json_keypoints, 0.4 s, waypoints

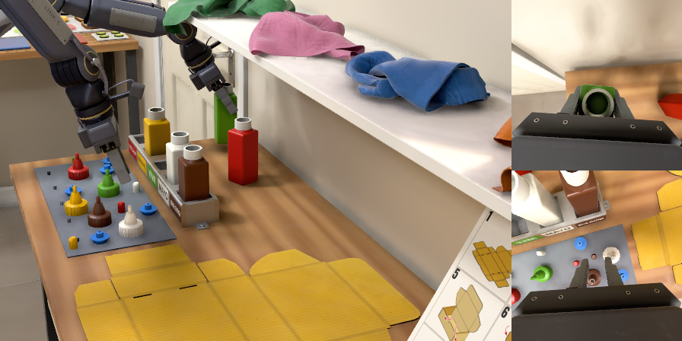R 451 -139 112, 32 -6 -95, -18 -98 0, 28. L 793 202 110, 50 -9 -86, -18 -98 0, 49. Base. Camera 160 -1517 678, 35 86 -37, 93 -38 0
{"right": {"points": [413.0, -131.7, 225.3, 455.6, -115.0, 111.8, 446.8, -162.3, 111.7]}, "left": {"points": [732.7, 212.7, 213.3, 787.1, 167.8, 110.3, 799.3, 235.8, 110.2]}, "base": [0.0, 0.0, 0.000]}

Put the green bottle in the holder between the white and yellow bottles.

{"right": {"points": [390.7, -184.9, 204.5, 397.8, -161.6, 84.6, 395.7, -209.7, 84.7]}, "left": {"points": [649.1, 194.7, 204.5, 704.0, 150.4, 101.8, 716.5, 216.4, 102.0]}, "base": [-0.7, 0.2, 0.000]}
